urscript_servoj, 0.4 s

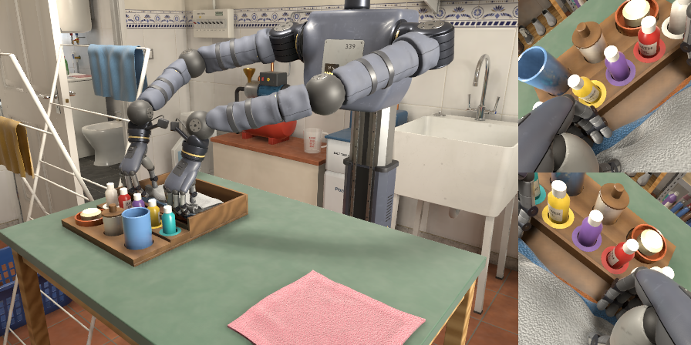R joints 65 64 -88 82 85 -51 16, 522 -386 59, -36 11 -93, 93 11 -35, 28, tips 15 25 125, 21 68 126, 4 68 125, -13 68 122, -28 71 110. L joints 71 -20 -98 40 68 -61 63, 532 -213 60, -36 -9 -93, -93 14 35, 28, tips 15 -25 124, 21 -68 125, 4 -69 126, -13 -68 122, -27 -71 109. Torso joints 810. Base. Camera 1237 634 507, -73 -61 -32, -64 77 -1
servoj([1.1290, 1.1135, -1.5277, 1.4389, 1.4763, -0.8826, 0.2762]) # right
rq_move(180) # right
set_thumb([0.015, 0.025, 0.125]) # right
set_index([0.021, 0.068, 0.126]) # right
set_middle([0.004, 0.068, 0.125]) # right
set_ring([-0.013, 0.068, 0.122]) # right
set_little([-0.028, 0.071, 0.110]) # right
servoj([1.2344, -0.3512, -1.7148, 0.7046, 1.1872, -1.0571, 1.1025]) # left
rq_move(180) # left
set_thumb([0.015, -0.025, 0.124]) # left
set_index([0.021, -0.068, 0.125]) # left
set_middle([0.004, -0.069, 0.126]) # left
set_ring([-0.013, -0.068, 0.122]) # left
set_little([-0.027, -0.071, 0.109]) # left
set_torso([0.810])
set_base([0.000, 0.000, 0.0000])

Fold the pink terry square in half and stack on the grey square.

servoj([1.1304, 1.1109, -1.5238, 1.4344, 1.4745, -0.8751, 0.2742]) # right
rq_move(179) # right
set_index([0.021, 0.069, 0.126]) # right
set_ring([-0.012, 0.068, 0.122]) # right
set_little([-0.028, 0.070, 0.110]) # right
servoj([1.2114, -0.3462, -1.6573, 0.7115, 1.1085, -1.0758, 1.1013]) # left
set_index([0.021, -0.069, 0.125]) # left
set_middle([0.004, -0.069, 0.125]) # left
set_base([0.000, 0.000, 0.0002])
